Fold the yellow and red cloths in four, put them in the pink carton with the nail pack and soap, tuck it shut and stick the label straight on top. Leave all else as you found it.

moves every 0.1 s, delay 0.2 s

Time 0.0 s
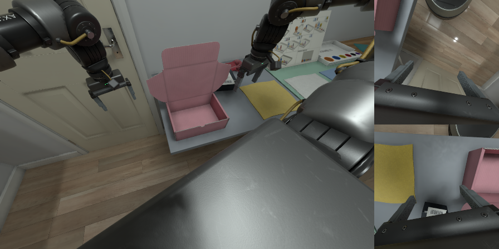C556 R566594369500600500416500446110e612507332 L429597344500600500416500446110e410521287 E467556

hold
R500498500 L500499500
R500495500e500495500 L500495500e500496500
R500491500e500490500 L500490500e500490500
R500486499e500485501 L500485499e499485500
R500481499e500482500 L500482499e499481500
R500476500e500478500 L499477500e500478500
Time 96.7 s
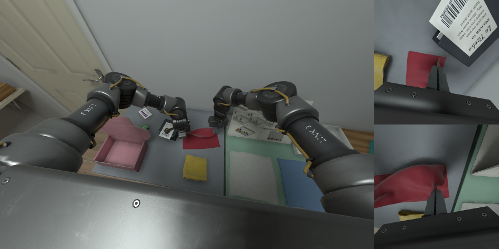C556 R545679354496599484599506516002e571573321 L494679351505597524494476597002e440577338 E508556

R501525486497492501500 L501525487505499502500
R501517491498495501500 L501517491
L500507496502500501500
hold
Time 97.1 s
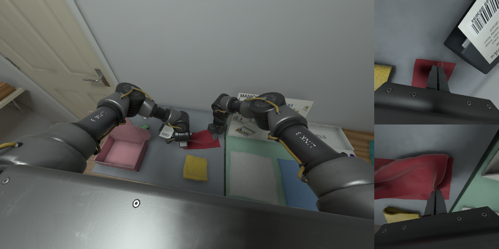C556 R546687348497598478596509528002e568582318 L495687345502595532495468595002e446585334 E508556

hold
hold
hold
hold
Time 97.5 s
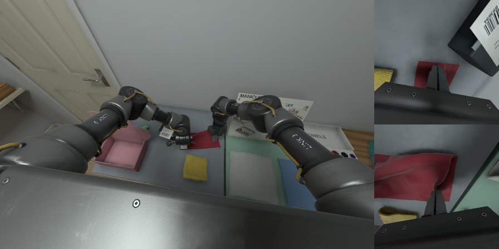C556 R546690346497597477595510531002e567583317 L495691343501594534495466594002e446587333 E508556

hold
R500499499
hold
hold
hold
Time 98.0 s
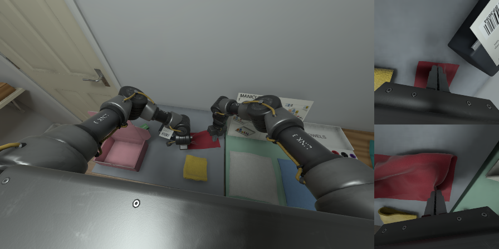C556 R546690346497597477595510531002e567583317 L495690343501594534495466594002e446587334 E508556

R501505497 L500504497
R502509494500500500524 L500507494500500499522
R503508494 L501506494
R502502498
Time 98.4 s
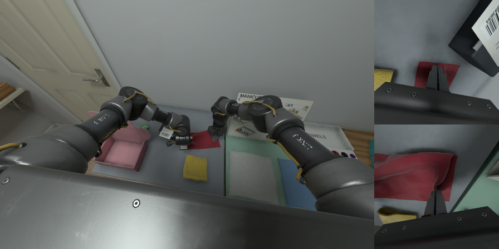C556 R546691345497597477595510531002e568583317 L495691342501594534495466594002e446587333 E508556

L501499499
R502497501 L500497499
R502484501 L502485497
R501471502500500500518 L506473494500502501520
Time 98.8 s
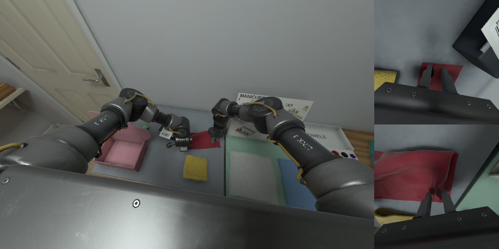C556 R547693345497597477595510531026e569584317 L495692341501594534495466594024e446589333 E508556

R496471506502502500500 L511472493500511505500e516479506
R490479510503504499500 L514479493501522509500e525479504
R485486514504506499500 L517485495501530513500
R481490518505506499500 L519489495500534514500
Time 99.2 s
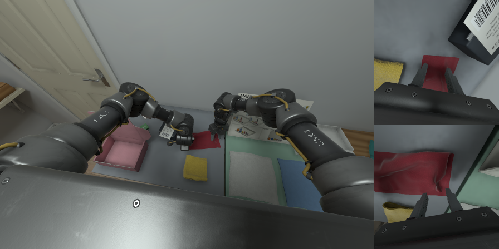C556 R546683346497598479595509529044e574578319 L498683339501594534505466594044e448584335 E508556

R480493519506507499500 L520492496500536515500
R479494518506507499500 L521494495501536515500
R479496515505507498500 L523496496501535514500e526499492
R477497513505506498500 L525498495500535514500e520507491
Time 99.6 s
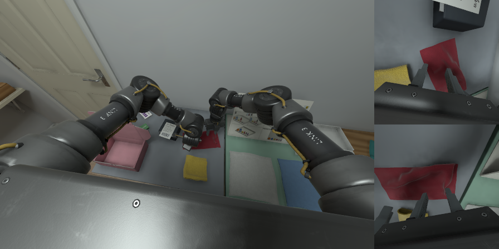C556 R539679353497599486598506521044e569575320 L506679337499594535554471579044e461577334 E508556

R477499512506506498500 L525501496500536514500e522508489
R476501512506507499500 L526502496501536514500e523507488
R476502511506507499500 L527503496501536514500e523509486
R478502509505506499500 L526504496501533513500e517513487
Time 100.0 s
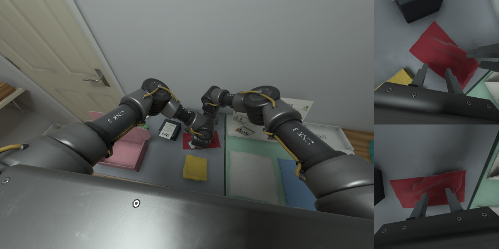C556 R531678358499600493599502514044e561576320 L514678336498593536586483548044e470577331 E508556

R486500506504504499500 L516502498501522509500e511509491
R494500503 L506501499
hold
hold
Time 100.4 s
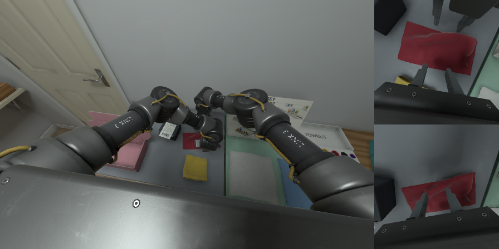C556 R523679362500600500600500505044e552578319 L524680334498593538600500506044e478581326 E508556

hold
R500512500502500500500 L500511503503500500500e497513496
R500525500504500500500 L499522507506500500500e498525490
R500533499504500500500 L499529508508500500500e498532486
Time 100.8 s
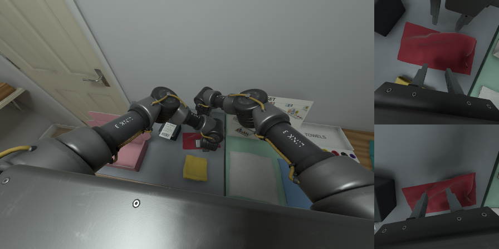C556 R522679362500600501600500505044e552578318 L524680335498592538600500505044e478582326 E508556

R501530501505500500500 L499526509509501500500e498528486
R501520500 L500518505e498519490
hold
L500501500501500500500
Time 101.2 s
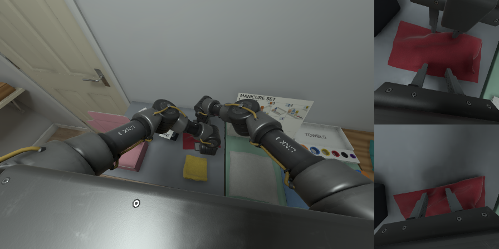C556 R523691362500600506600500505044e550585315 L524691338498588547600500505044e477592321 E508556

hold
hold
R500501500 L500501500
R500504500 L500503499e497505499
R500506500 L500505499e496508497
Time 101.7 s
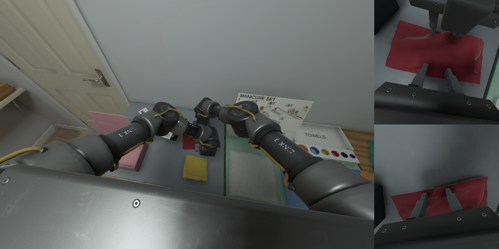C556 R523692362500600507600500505044e550587315 L524692338498587549600500505044e477594320 E508556

R500506500 L500506500e495509497
R500505500 L500506500e497507497
R500506500 L499507500
R500506500 L500506500
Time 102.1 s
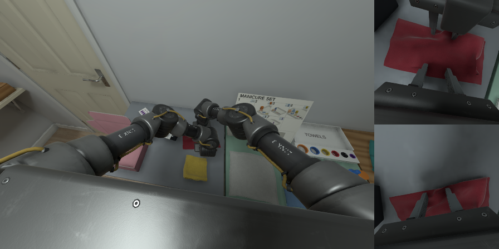C556 R523694362500600507600500505044e548589313 L524693338498587548600500505044e476597319 E508556

R500498500 L500500500
hold
hold
hold
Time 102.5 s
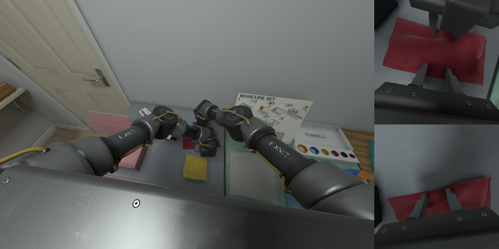C556 R523695363500600507600500505044e547590314 L524694338498587549600500505044e476598320 E508556

hold
hold
R499501500 L500501500
L500502500
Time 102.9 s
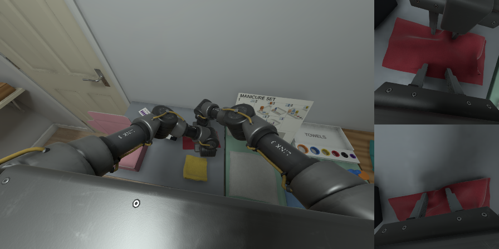C556 R523694362500600507600500505044e548589313 L524694338498587549600500505044e475597319 E508556

hold
R500501500
hold
hold
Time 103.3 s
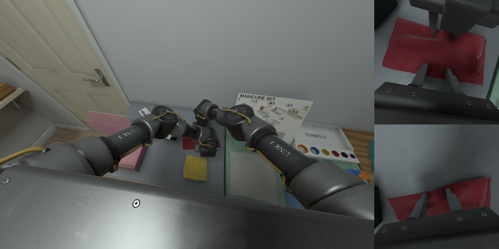C556 R523695362500600507600500505044e547589313 L524694338498587549600500505044e475597319 E508556

R500500500
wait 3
R500501500
R500502500500500500492 L500502500499500500492
hold
hold
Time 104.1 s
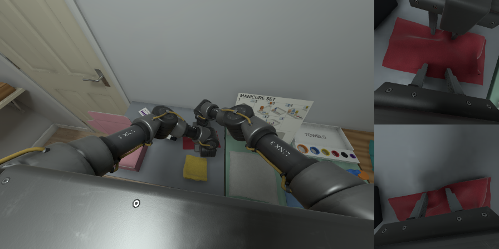C556 R523695362500600507600500505044e547590313 L524694338498587549600500505044e475597319 E508556

hold
R501501500500500500492 L500502500500500500492
hold
hold
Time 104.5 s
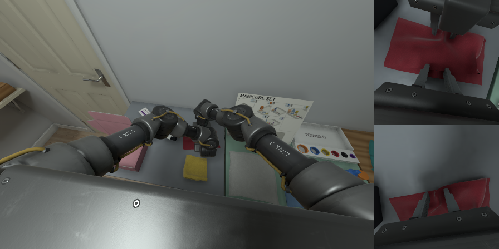C556 R523695362500600507600500505036e547590313 L524694338498588548600500505036e476597319 E508556

hold
R500501500500500500492 L500502500500500499492
hold
hold
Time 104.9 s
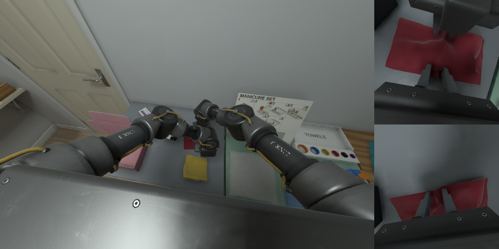C556 R523695362500600507600500505028e547590313 L524694338497587549600500505028e476597319 E508556

L500502500499500500500
R500501501500500500492 L500502500499500500492
hold
R500502500
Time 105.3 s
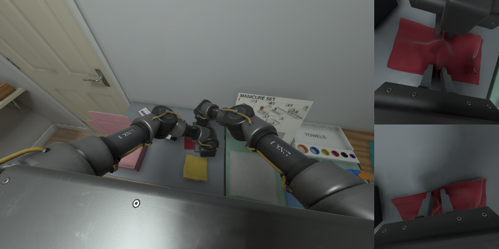C556 R523695362500600507600500505020e547590313 L524694338498587549600500505020e475597319 E508556

hold
R500502500500500500495 L500502500500500500495
hold
R500502500
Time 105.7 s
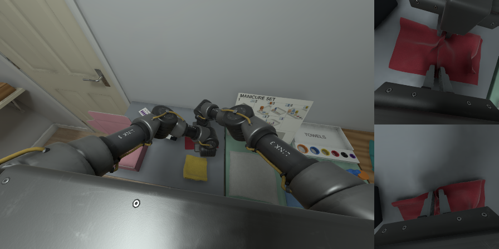C556 R523695362500600507600500505012e547590313 L524694338498587548600500505012e475597319 E508556

hold
L500502500499500500495
hold
hold
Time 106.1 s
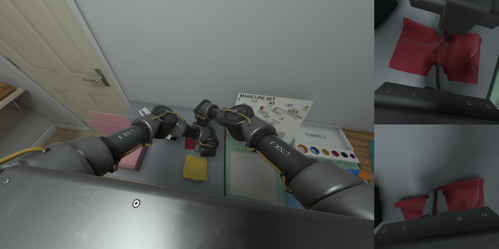C556 R523695362500600507600500505006e547590313 L524694338498587549600500505005e475597319 E508556

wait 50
R499500500 L499500500
R495487499 L495488500
R490473499499501500500 L490474500
R485464499500501501495 L484465499
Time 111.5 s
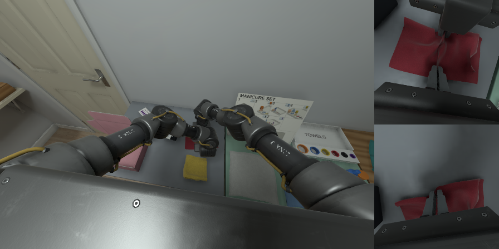C556 R523695362500600507600500505006e547589313 L524694338498588548600500505002e475597319 E508556

R479463498 L479464497e484482517
R476464497500501500500 L475464497501501500500e487474519
R475467497499503500500 L472467498501503501500e489467520
R476470496499507500500 L469469498500507501500e487459522
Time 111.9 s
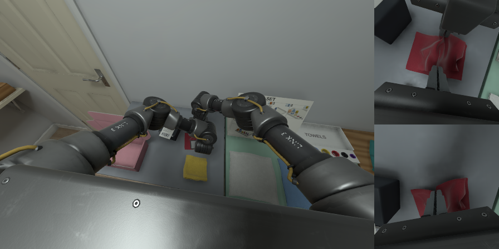C556 R517682362499600507600501504003e552580318 L518682337499588548600499505002e469592325 E508556

R476473496499511500500 L467472497499511501500e483454522
R477476495500514500500 L465475496499513501500e481452520
R478477496500513500500 L466477496499513501500e477461515
R486486497500508499500 L477485497500508501500e483477510
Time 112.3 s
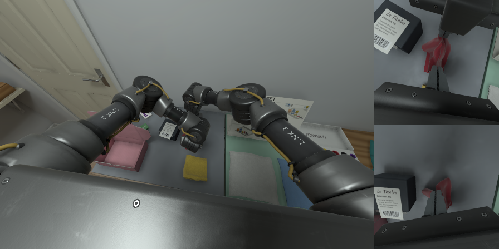C556 R506669360500600506600501493002e547573319 L505668336504587549600499493002e463576334 E508556

L490494498500504500500
R500500500500501500500
hold
hold
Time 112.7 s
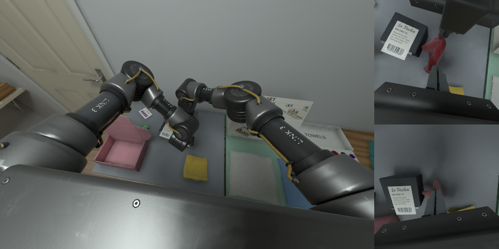C556 R502664359501600507599500483002e543570319 L497663335509587548599500483002e457566338 E508556

hold
hold
R498499500
hold
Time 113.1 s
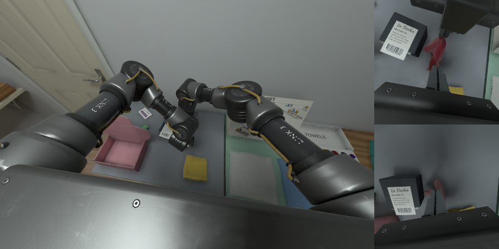C556 R501664359501600507599500483002e543570319 L497663335509587548599500483002e456566338 E508556

R500500500
hold
hold
L500499500
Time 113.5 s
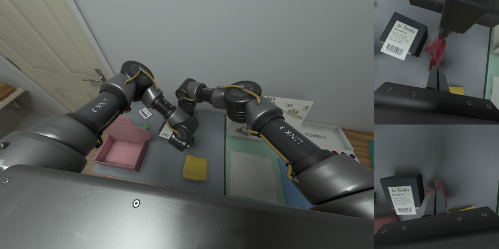C556 R501664359501600507599500483002e542570319 L497663335509587548599500483002e456566338 E508556

hold
hold
hold
hold
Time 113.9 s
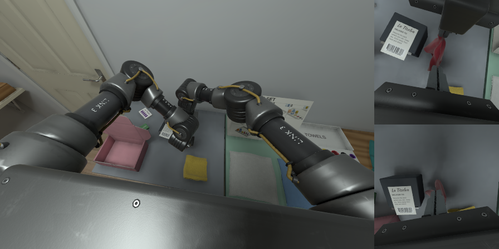C556 R501664359501600507599500483002e542570319 L497663335509587548599500483002e457566338 E508556

hold
hold
hold
hold
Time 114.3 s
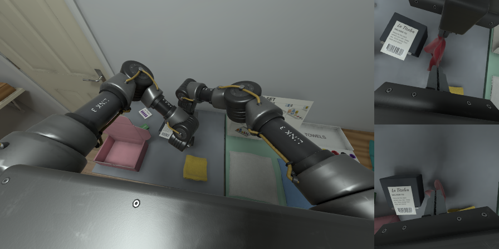C556 R501664359501600507599500483002e542570319 L497663335509587548599500483002e457566338 E508556

hold
hold
hold
R512511497500500502500 L512512498500500502500
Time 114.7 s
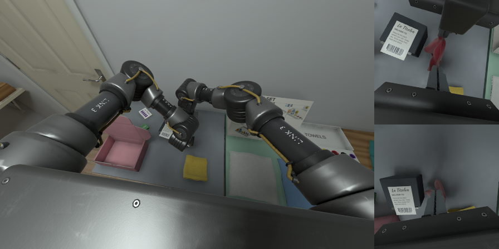C556 R501664359501600507599500483002e542570319 L497663335509587548599500483002e456566338 E508556

R524522495501500504500 L523523496500500503500
R531528494501500505500 L530527495500500503500
R530526495501500506500 L530525496501500503500
R529525495501500506500 L529524495501500503500
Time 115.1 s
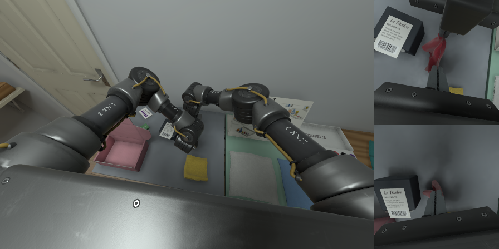C556 R507670358498600507599503483002e550573319 L503669334506588548599502483002e462570336 E508556

R528524494501501506500 L528524494501500503500e527525481
R529524494501501506500 L530524494501500502500e523529479
R531523494501500506500 L531523494501500502500e519531478
R533522495501500506500 L533521494501500502500e517531476
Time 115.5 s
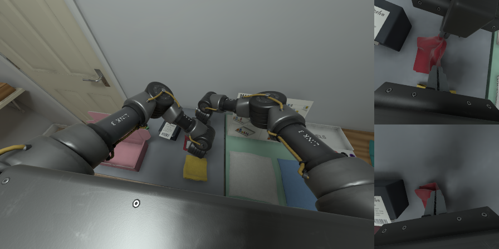C556 R519680356490599509598511483002e566579319 L515679332502587548598507484002e473579329 E508556

R532521494501500505522 L532520495501500503522e517530474
R529518494501500505500 L529518495500500503500e517526474
R524513495501500505500 L524513495500501502500e515519478
R517507497 L517507496e509512485
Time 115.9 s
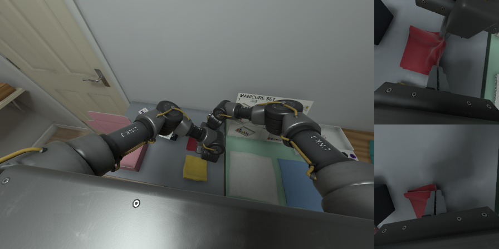C556 R530688354483598510597518483002e581585315 L526687331499587549598510484002e480592319 E508556

R510503498 L510502498e504508492
R504499500 L504499500501500500500e500505497
R503496500 L502496500e498503499
R503483499 L502484499
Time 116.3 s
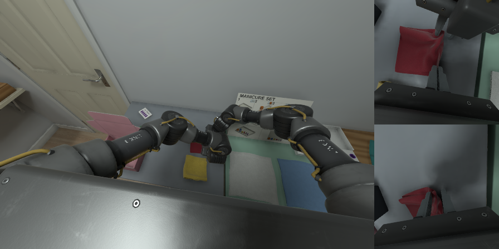C556 R537691353479597511596523483024e589587312 L533690329497587549598513483002e485597313 E508556

R503472497500500500520 L501473496499500499528
R500471494499500498500 L490472488493500496500
R496480490497499495500 L476479480487500493500e465486531
R491487489496499493500 L462485474482500491500e453478539
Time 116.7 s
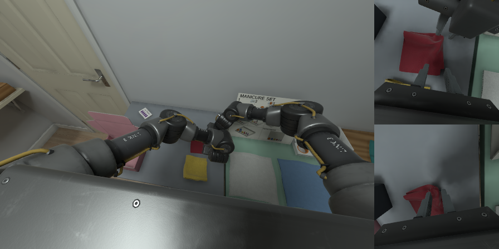C556 R539684352479597511596522483024e593583313 L534683328498588548598511483045e484597314 E508556

R488489487496500492500 L454489469480501490500e445474539
R489490486496500491500 L451490466478500490500e433483532
R489490485496500491500 L452489463477500489500e422494523
R490491485495500492500 L454488463477500489500
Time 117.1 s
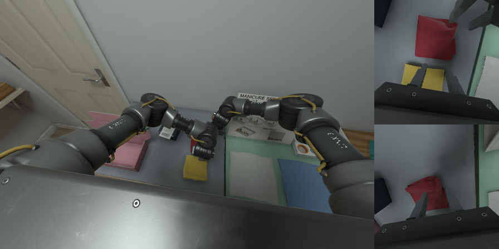C556 R536678347488599506598512483044e591578315 L520677317510596527598495482046e468589327 E508556

R490491486496500493500 L457489467479501490500
R493494492497499495500 L472493479487501493500
R497498496 L488497490494500497500
hold
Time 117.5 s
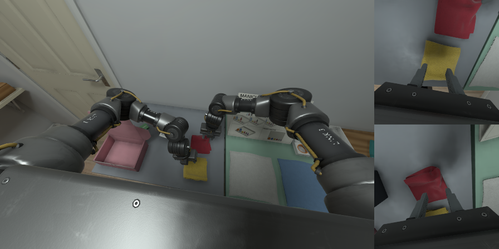C556 R532674341499600501598501483044e582576319 L502672304524597499596476485046e437588334 E508556

hold
hold
hold
hold
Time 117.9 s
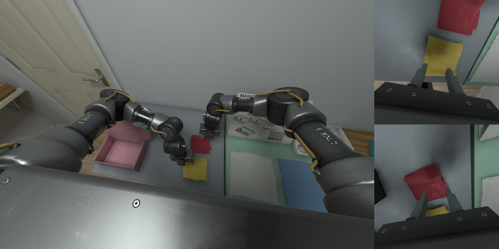C556 R531674341500600500599500483044e578575319 L500672303525597497596475486046e430589333 E508556

R498500500 L497501500
hold
hold
hold
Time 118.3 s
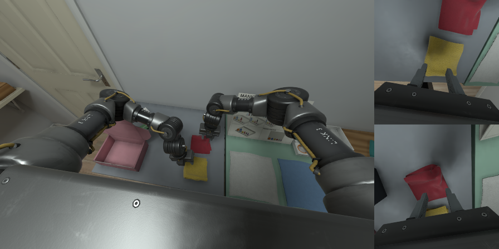C556 R531674341500600500599500483044e579575319 L500672303525597497596475486046e431589333 E508556

hold
R504516497500498502494e505507497 L498516500500499501500
R510532495501495504500 L496531500
R514542493501494505500 L495541500500498502500
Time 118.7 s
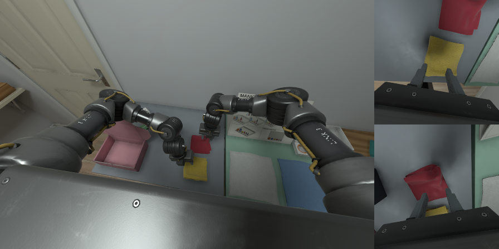C556 R531674341500600500599500483044e579575319 L500673303525597497596475486046e430589333 E508556

R514538495501494505500 L496538501501497502500
R509524497 L498524500
L499509499
R500500499 L499501500500500500500
